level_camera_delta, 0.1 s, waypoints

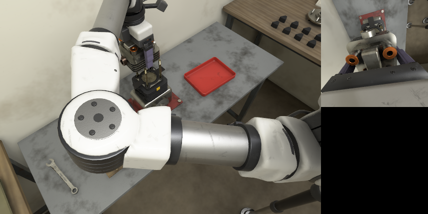R -86 450 490, 0 100 1, 63 1 -77, 98. Base. Camera 1458, -4 84 55, 100 4 0

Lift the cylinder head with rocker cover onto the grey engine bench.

R457495473500500500490 B500500500
